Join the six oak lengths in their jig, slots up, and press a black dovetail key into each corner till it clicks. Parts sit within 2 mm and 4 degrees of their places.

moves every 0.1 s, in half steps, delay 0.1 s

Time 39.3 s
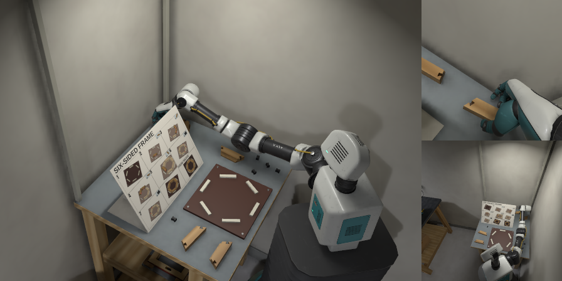C544 R468836615491597478407500538032t515515625i515580625m506544574r490541566l478539560e559807572

R505514495
R505504497
hold
hold
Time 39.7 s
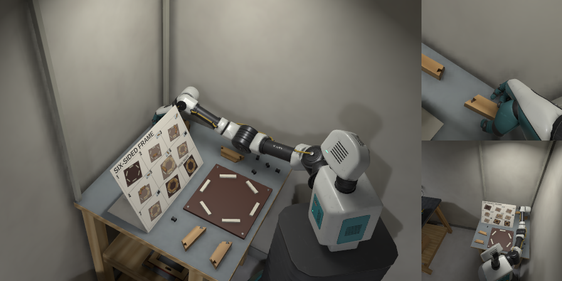C544 R468840615491597478407500538032t515515625i515580625m506544574r490541566l478539560e560809572

R505496497
hold
Rt500506500i500495500
hold
Ri500495500
Rt500504500i500495500
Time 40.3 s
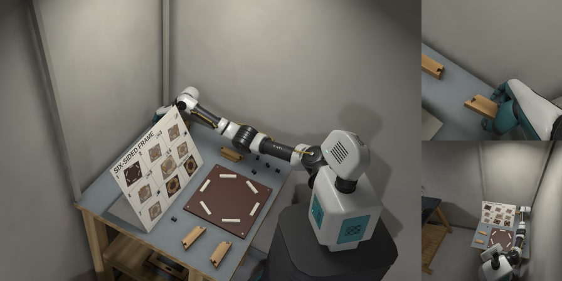C544 R468840615491597478407500538026t515519625i515576625m506544574r490541566l478539560e560808572

Rt500504500i500495500
Rt500504500i500495500
Rt500505500i500495500
Rt500505500i500495500
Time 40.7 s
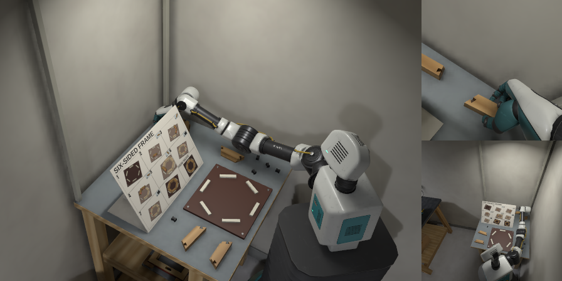C544 R468840615491597478407500538019t516523625i515571625m506544574r490541566l478539560e560809572

Rt500501500i500499500
Rt500506498i500493498m500500499r500500499l501500499
Rt500512497i501487497m500500497r500500497l501500497
Rt501516496i502484496
R503484495498502502500m500500497r500500497
R502464490493504503500t501517496i502484496m500500497r500500497l500500498
